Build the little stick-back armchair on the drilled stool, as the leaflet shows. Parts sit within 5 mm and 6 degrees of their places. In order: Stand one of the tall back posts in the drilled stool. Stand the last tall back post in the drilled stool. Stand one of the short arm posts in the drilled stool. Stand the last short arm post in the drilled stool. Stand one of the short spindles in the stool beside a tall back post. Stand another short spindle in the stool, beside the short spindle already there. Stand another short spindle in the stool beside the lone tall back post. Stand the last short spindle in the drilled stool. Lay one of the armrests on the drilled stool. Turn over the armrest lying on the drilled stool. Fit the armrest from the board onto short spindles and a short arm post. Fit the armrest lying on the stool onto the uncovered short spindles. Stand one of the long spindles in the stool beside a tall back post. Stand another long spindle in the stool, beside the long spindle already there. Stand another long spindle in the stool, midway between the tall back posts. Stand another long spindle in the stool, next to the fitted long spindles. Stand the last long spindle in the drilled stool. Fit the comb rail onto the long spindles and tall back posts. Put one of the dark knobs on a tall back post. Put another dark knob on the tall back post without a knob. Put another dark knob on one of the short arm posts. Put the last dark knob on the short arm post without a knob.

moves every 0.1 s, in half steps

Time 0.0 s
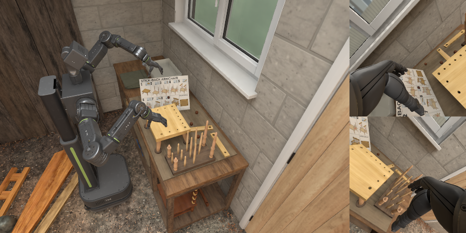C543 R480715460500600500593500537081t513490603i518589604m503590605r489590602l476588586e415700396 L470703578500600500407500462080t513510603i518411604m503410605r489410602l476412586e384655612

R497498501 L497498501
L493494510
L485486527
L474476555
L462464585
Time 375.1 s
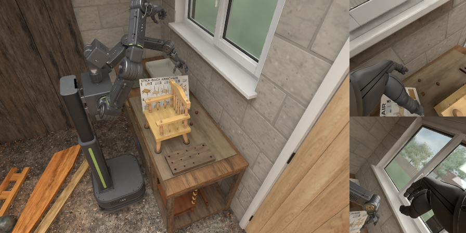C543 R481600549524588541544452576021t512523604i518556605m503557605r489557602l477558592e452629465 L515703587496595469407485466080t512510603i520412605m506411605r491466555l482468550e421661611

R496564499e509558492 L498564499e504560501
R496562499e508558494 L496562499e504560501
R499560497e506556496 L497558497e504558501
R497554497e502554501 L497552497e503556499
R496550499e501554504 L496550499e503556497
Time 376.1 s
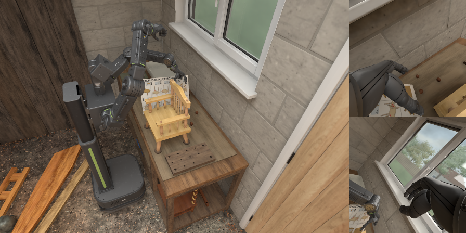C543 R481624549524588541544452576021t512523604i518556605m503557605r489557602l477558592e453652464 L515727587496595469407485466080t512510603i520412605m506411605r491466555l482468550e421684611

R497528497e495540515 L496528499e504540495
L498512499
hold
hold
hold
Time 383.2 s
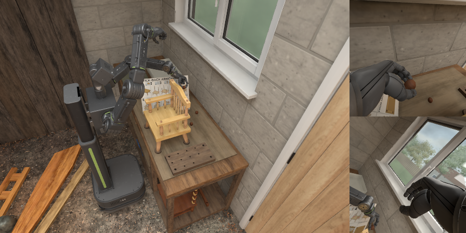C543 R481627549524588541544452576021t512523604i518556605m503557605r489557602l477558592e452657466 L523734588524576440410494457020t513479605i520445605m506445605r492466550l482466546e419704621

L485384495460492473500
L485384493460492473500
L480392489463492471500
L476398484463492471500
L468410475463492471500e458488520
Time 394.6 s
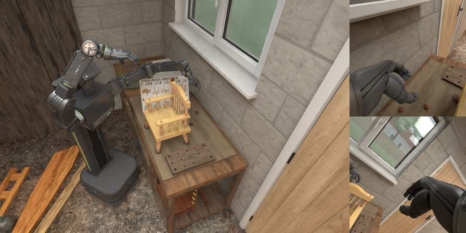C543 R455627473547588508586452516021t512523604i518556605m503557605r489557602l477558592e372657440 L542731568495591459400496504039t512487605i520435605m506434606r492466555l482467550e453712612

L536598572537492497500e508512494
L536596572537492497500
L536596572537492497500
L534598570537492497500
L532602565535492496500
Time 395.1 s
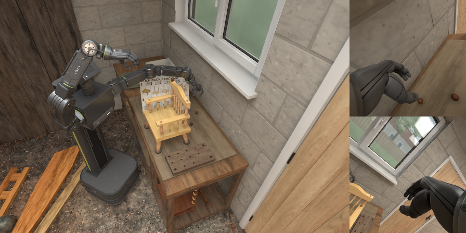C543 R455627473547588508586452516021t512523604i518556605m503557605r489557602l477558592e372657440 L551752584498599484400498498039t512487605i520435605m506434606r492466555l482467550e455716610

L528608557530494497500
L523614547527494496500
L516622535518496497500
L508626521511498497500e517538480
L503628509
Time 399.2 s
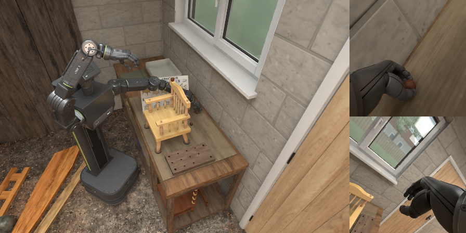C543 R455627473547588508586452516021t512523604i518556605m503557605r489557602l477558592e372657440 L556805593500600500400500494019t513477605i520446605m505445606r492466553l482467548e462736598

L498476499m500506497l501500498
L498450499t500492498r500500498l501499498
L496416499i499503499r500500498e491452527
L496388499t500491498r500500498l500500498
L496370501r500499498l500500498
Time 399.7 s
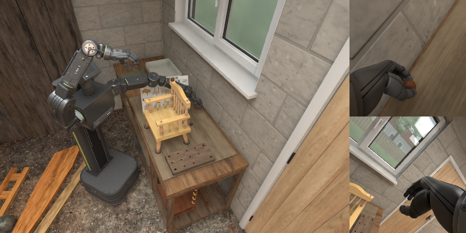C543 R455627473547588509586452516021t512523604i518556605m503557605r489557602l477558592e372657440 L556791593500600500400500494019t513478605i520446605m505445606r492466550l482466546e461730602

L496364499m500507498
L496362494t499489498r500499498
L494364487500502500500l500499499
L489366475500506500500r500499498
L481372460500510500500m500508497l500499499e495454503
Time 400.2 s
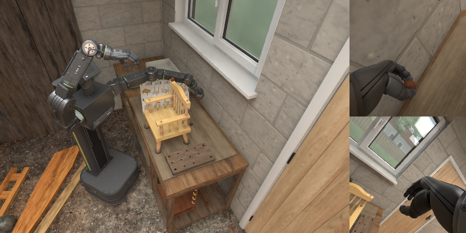C543 R455627473547588508586452516021t512523604i518556605m503557605r489557602l477558592e372657440 L555763591500600500400500496019t512477605i520446605m505445606r492465548l482465544e458720607

L475380440500516500500e496456499
L470390423500520500500e497458495
L467398414500522500500
L464404409500524500500
L463406406500524500500
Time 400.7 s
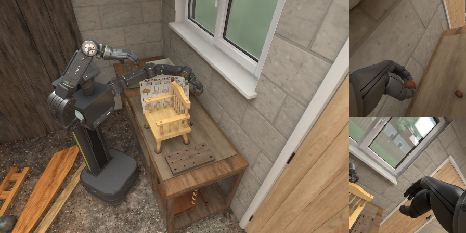C543 R455627473547588508586452516021t512523604i518556605m503557605r489557602l477558592e372657440 L549741574500600501401500511019t512477605i520447605m506445606r492464547l482465543e457711606

L463406406500524500500
L463406404499524502500
L465406407499524502500
L463406404499526502500e508448454
L463406404500526500500e504432449
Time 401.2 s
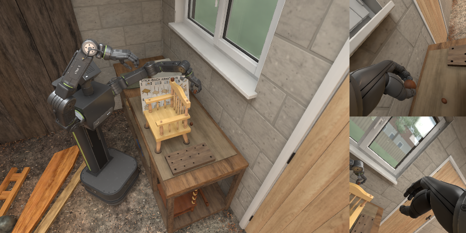C543 R455627473547588508586452516021t512523604i518556605m503557605r489557602l477558592e372657440 L543723556500600501404500527019t512477605i520447605m506445606r492464547l482465543e459703600

L463406404498526499500e496424446
L463408404498524499500e494426439
L462412402498524499500e493430435
L459420397500524500500e492434428
L458434390500526500500e494444427
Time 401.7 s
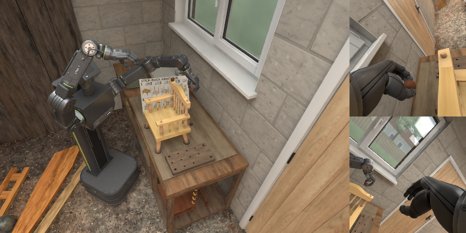C543 R455627473547588508586452516021t512523604i518556605m503557605r489557602l477558592e372657441 L534703533500600500411500546019t512477605i520447605m506445606r492464547l482465543e458688587

L455448385500526500500e496460427
L457468385500524500500e500476435
L458486394500520500500e504488442
L469502421498514499500e505496464
L480512452498510499500t501489497m499509496l500500499
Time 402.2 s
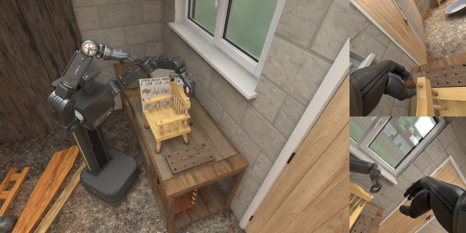C543 R455627473547588508586452516021t512523604i518556605m503557605r489557602l477558592e372657441 L527698513500600500418499558019t512477605i520447605m506445606r492464547l482465543e458682575

L488510477
L494506494
L496502499
hold
hold
hold
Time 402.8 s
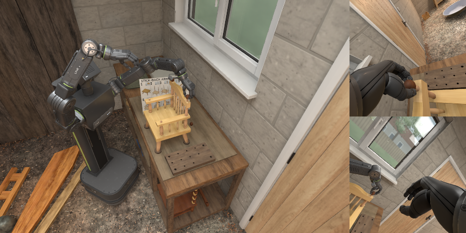C543 R455627473547588508586452516021t512523604i518556605m503557605r489557602l477558592e372657440 L526700510500600500420500560018t513477605i520447605m505445605r492464547l482465542e458682574

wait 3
L497500501
hold
hold
L494504500t499490498i500502500
L490510497
L490518497
L494522498
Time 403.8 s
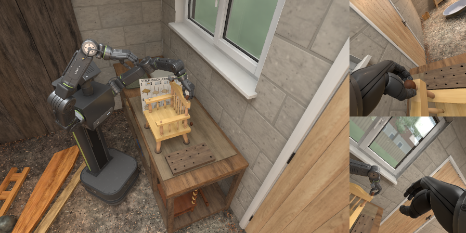C543 R455627473547588508586452516021t512523604i518556605m503557605r489557602l477558592e372657440 L525702510500600500420500560019t512478605i520447605m505446605r492464547l482465542e458683576

L497524501
L497522501
L496516499
L496508499
hold
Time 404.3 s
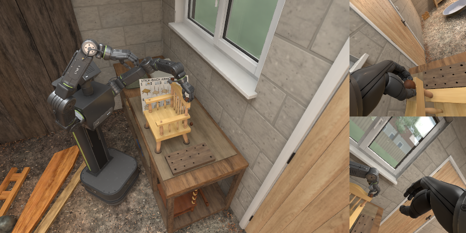C543 R455627473547588508586452516021t512523604i518556605m503557605r489557602l477558592e372657440 L525706510500600500420500560019t512478605i520447605m505446605r492464547l482465542e459684578

L497502501
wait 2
Lt500494499i500501500m500504499
Lt499500500i500499500m500500501
Lt500501500m500499500
Lt500502500i500498500m500499500
Lt500502500i500498500m500498500
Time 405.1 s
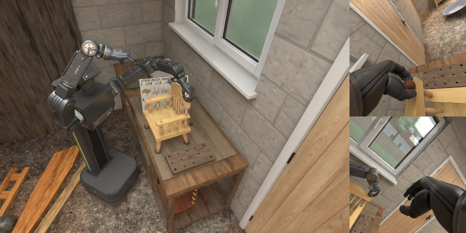C543 R455627473547588508586452516021t512523604i518556605m503557605r489557602l477558592e372657440 L525706510500600500420500560021t512479605i520446605m505444606r492464547l482465542e459684578

Lt500503500i500497500m500497500
Lt500508499i500493500m500492499r500500501l500501502
Lm500491499r500502505l500501504
Lm500492499l500501503
Lt500501500i500497500m500499500r500501503l501501505
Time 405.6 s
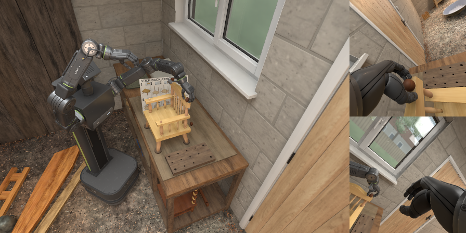C543 R455627473547588508586452516021t512523604i518556605m503557605r489557602l477558592e372657440 L525706510500600500420500560036t512486604i520439605m505435605r492466551l482466546e459684578

L498488499t500501500i500494500m500500501r500500502
L498468499i500494500l501501503
L498448508t501500500i500497500r500500502
L498436520l500500501
L499444548i500501500r500500502e487482502
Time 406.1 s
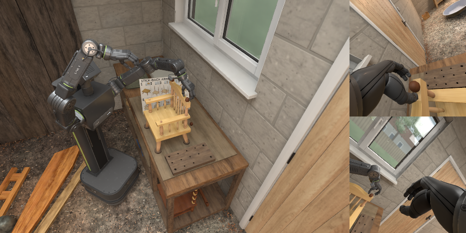C543 R455627473547588508586452516021t512523604i518556605m503557605r489557602l477558592e372657440 L526699511500600500420500560039t513487604i520434605m505435606r492466554l482468549e458683576

L505466583e483486534
L508488614e481498565
L510504631e485512579
L509510635e487522580
L509512635e487526574
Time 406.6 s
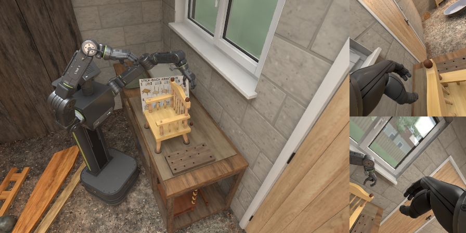C543 R455627473547588508586452516021t512523604i518556605m503557605r489557602l477558592e372657441 L528696534500600499420501560039t513487604i520434605m505435606r492466555l482467550e454683588

L508510620e489524561
L506508594
L503504562
L500502532
hold
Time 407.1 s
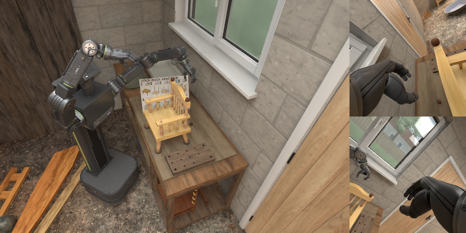C543 R455627473547588508586452516021t512523604i518556605m503557605r489557602l477558592e372657440 L530698552500600499420500560039t513487604i520434605m505435606r492466555l482467550e452687598

hold
hold
hold
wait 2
L497498497
hold
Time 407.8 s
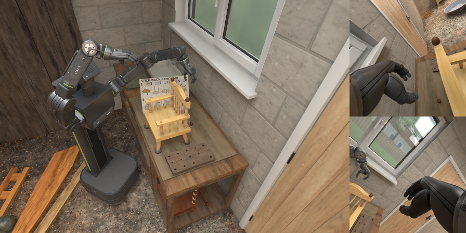C543 R455627473547588508586452516021t512523604i518556605m503557605r489557602l477558592e372657441 L530698553500600500420500560039t513487604i520434605m505435606r492466555l482467550e452687598

L495498496
hold
hold
hold
R496500499
R496510499e504512501 L498508499e502508494
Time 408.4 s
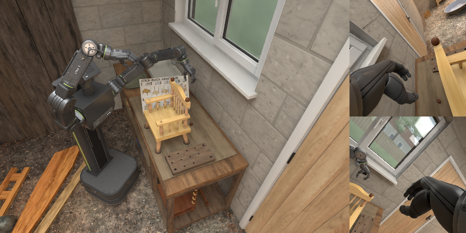C543 R455627473547588508586452516021t512523604i518556605m503557605r489557602l477558592e372657441 L529698552500600500420500560039t513487604i520434605m505435606r492466555l482467550e452687598

R496526499e504528501 L498524499e502524494
R496544499e503544499 L498542499e501544496
R496558499e500554494 L496556499e502556501
R496564499e499558491 L496562499e501560503
R496562499e500558494 L496560499e501560503
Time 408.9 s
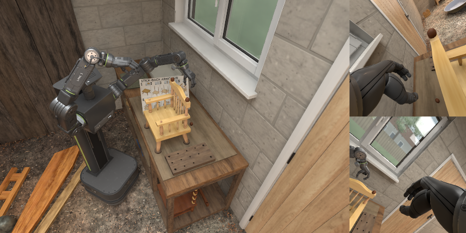C543 R455638473547588508586452516021t512523604i518556605m503557605r489557602l477558592e372666439 L530709553500600500420500560039t513487604i520434605m505435606r492466555l482467550e452695599

R496554499e503556499 L496554499e503554499
R496542499e507550511 L496540499e502548492
R496524499e506534513 L496522499e501530490
hold
L496500499
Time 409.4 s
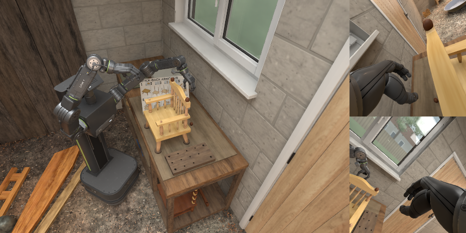C543 R455645473547588509586452516021t512523604i518556605m503557605r489557602l477558592e372675441 L530715552500600500420500560039t513487604i520434605m505435606r492466555l482467550e452704598

hold
hold
hold
hold
L496482507
L492470518500502500500
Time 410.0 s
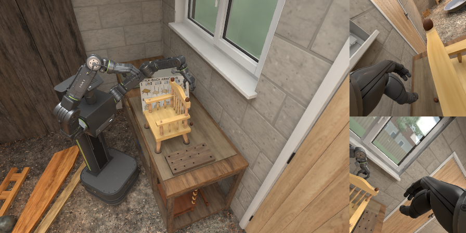C543 R455645473547588508586452516021t512523604i518556605m503557605r489557602l477558592e372674441 L530715553500600500420500560039t513487604i520434605m505435606r492466555l482467550e452704598

L487474548497506503500e491494508
L485498573494510504500e482502530
L495538582489516509500e490524539
L507576569486518512500e504544533
L523608545483518513500e523558520
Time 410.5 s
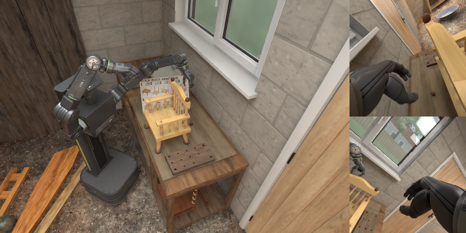C543 R455645473547588508586452516021t512523604i518556605m503557605r489557602l477558592e372675441 L529720567494600493426500567039t513487604i520434605m505435606r492466555l482467550e450706603

L531624520485516514500e527560507
L532632500488512511500e527558502
L527634488491508508500e522556503
L521634481e519554506
L518634476e518548504
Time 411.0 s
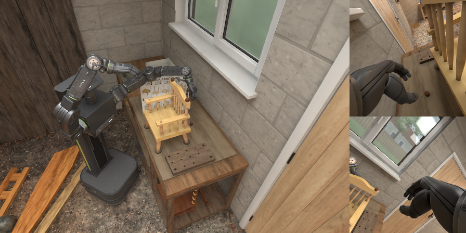C543 R455645473547588508586452516021t512523604i518556605m503557605r489557602l477558592e372675441 L535748566486598487431500572039t513486604i520434605m505435606r492466555l482467550e455718605

L519634474
L517634472
L518634470500500500500
L518634470
L518632470
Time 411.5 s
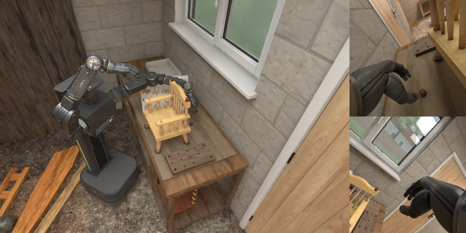C543 R455645473547588508586452516021t512523604i518556605m503557605r489557602l477558592e372675441 L540777560486598487431500573039t513486604i520434605m505435606r492466555l482467550e459729603

L515628473
L511610480501500498500
L506586489
L501552496
hold
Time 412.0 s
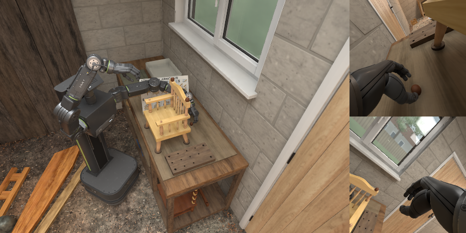C543 R455645473547588508586452516021t512523604i518556605m503557605r489557602l477558592e372675441 L542797557486598487431500573039t513486604i520434605m505435606r492466555l482467550e463739598

hold
hold
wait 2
L496514499
L497528497502500501500
L497540497
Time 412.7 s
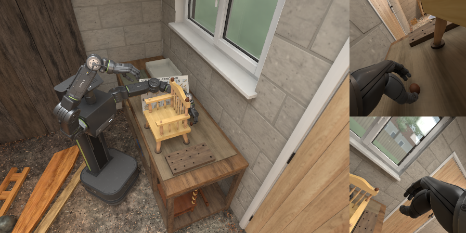C543 R455645473547588508586452516021t512523604i518556605m503557605r489557602l477558592e372675441 L542800557486598487431500573039t513486604i520434605m505435606r492466555l482467550e463741598

L497540497
L496530499
hold
hold
Lt500498500i500503500m500503500
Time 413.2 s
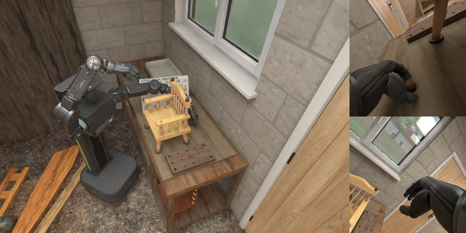C543 R455645473547588508586452516021t512523604i518556605m503557605r489557602l477558592e372675441 L542805557486598487431500573039t513486604i520434605m505435605r492466555l482467550e464744597

Lt500495500i500505500m500505500
Lm500505500
Lt500496500i500505500m500505500
Lt500496500i500505500m500505500
Lm500505500
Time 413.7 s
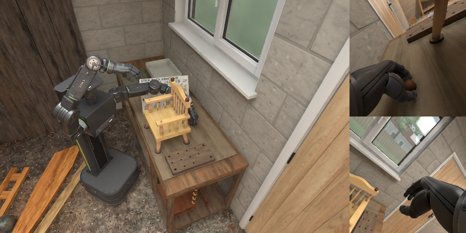C543 R455645473547588508586452516021t512523604i518556605m503557605r489557602l477558592e372675441 L542805557486598487431500573027t513481604i520441605m505441605r492466555l482467550e464744597

Lt500496500i500505500m500505500
Lt499496500i500505500m500505500
Lt499499500i500505500m500503500
Lt500499500i500501500m500501500
Lt501494499i499501500m500503499
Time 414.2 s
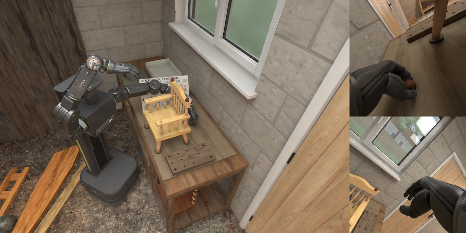C543 R455645473547588508586452516021t512523604i518556605m503557605r489557602l477558592e372675441 L542805557486598487431500573021t512480605i520447606m505445606r492466555l482467550e464744597

Lt501489497i499502499m500505498r500500497l500500498
L498496499i499503499l501500498
L496478499t501490498i500505499m499506498
L496454499r500500498l501500498
L496422501497500497500r500500498l500500498
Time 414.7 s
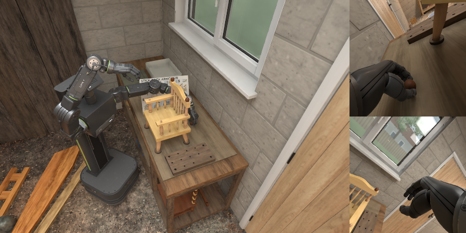C543 R455645473547588508586452516021t512523604i518556605m503557605r489557602l477558592e372675441 L542804557486598487431499573019t513478604i520446606m505445606r492466552l483467548e464742597

L493396502495500496500m500506498r500500498l500500498
L492376504492500493500
L490366505492500493500r499500498l500500498e481452527
L490360505490500493500e478450524
L487358506490498493500e481452521
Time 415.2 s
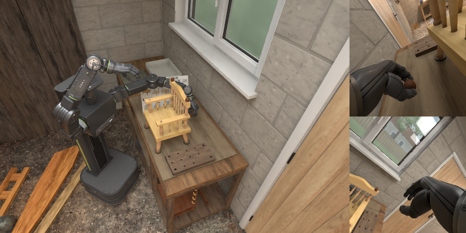C543 R455645473547588508586452516021t512523604i518556605m503557605r489557602l477558592e372675441 L541778557491598482431506572019t513478605i520447606m505446606r492466549l482467545e460733604

L488358505490500491500r500499498l500499499e482458515
L487360506490500491500e486460510
L490360505490500491500e489460501
L490358505490498493500e494458494
L490358505490498493500e494456487
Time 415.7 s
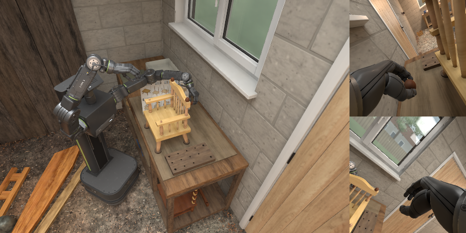C543 R455645473547588508586452516021t512523604i518556605m503557605r489557602l477558592e372675441 L540748559497597475431516571019t513478605i520447606m505446606r492465548l482466544e456724606

L488358505490500491500i499504498r500499499l500499499
L488358505490500491500
L488358505490500491500
L490360505490498491500
L487360502490498491500
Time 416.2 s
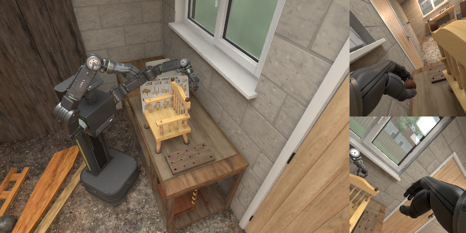C543 R455645473547588508586452516021t512523604i518556605m503557605r489557602l477558592e372675441 L538718560503595468432526569019t513478605i520447605m505446605r492465547l482465543e456714601

L478364491492498491500
L464372474494498494500e490436453
L444394446e476448488
L428418424e465462516
L414450407500498500500
